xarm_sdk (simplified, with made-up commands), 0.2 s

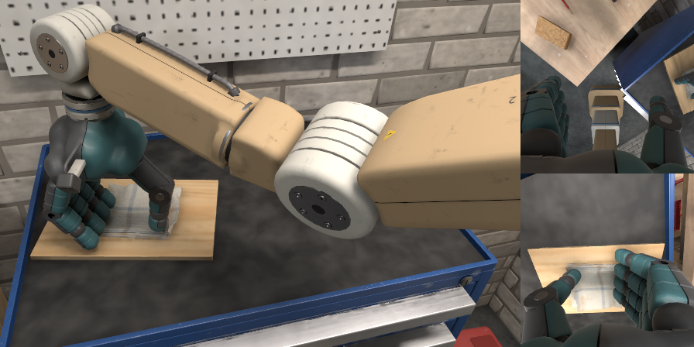R 646 -316 998, 1 0 -100, 88 48 1, 63, tips 0 -65 180, 43 24 184, 14 24 184, -14 24 184, -43 24 184. L 652 -23 1134, 0 0 -100, 0 -100 0, 156, tips 0 97 180, 43 -93 183, 14 -93 183, -14 -93 183, -43 -93 183. Camera 230 3 1456, 38 -70 -61, -87 -50 4
right.set_servo_cartesian([646.4, -315.7, 998.2, 179.4, 0.3, 118.7])
right.set_gripper_position(341)
right.move_thumb(0.0, -64.6, 180.4)
right.move_index(42.7, 23.9, 183.5)
right.move_middle(14.2, 23.9, 183.5)
right.move_ring(-14.2, 23.9, 183.5)
right.move_little(-42.7, 23.9, 183.5)
left.set_servo_cartesian([651.8, -23.1, 1134.3, -179.9, 0.1, 0.2])
left.set_gripper_position(850)
left.move_thumb(0.0, 96.6, 180.2)
left.move_index(42.7, -93.4, 183.4)
left.move_middle(14.2, -93.4, 183.4)
left.move_ring(-14.2, -93.4, 183.4)
left.move_little(-42.7, -93.4, 183.4)

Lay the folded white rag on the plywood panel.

right.set_servo_cartesian([645.6, -315.6, 994.0, 179.3, 0.1, 118.7])
right.set_gripper_position(368)
right.move_thumb(0.0, -67.8, 180.1)
right.move_index(42.7, 23.5, 183.9)
right.move_middle(14.2, 26.1, 184.0)
right.move_ring(-14.2, 26.2, 184.1)
right.move_little(-42.7, 24.6, 183.8)
left.set_servo_cartesian([652.3, -23.0, 1133.9, -179.8, 0.2, 0.2])
